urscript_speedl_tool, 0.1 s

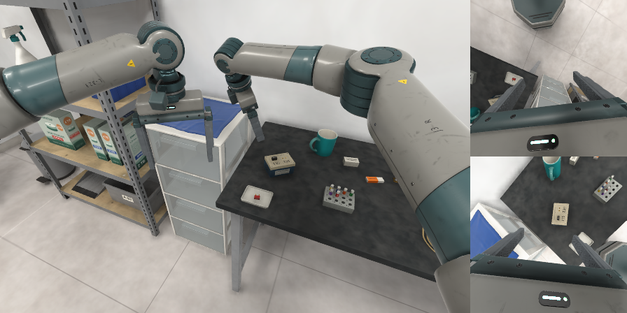R 66 421 696, 30 92 27, 22 21 -95, 128. L -131 371 443, 0 100 0, -98 0 -20, 128. Camera 650, 0 63 77, 100 0 0

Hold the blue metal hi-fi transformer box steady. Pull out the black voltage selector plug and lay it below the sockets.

speedl(in_tool([0.058, 0.028, -0.022, -0.12, 0.44, -0.22]), a=5) # right
rq_move(0) # right
speedl(in_tool([0.000, 0.000, 0.000, 0.00, 0.00, 0.00]), a=5) # left
rq_move(0) # left
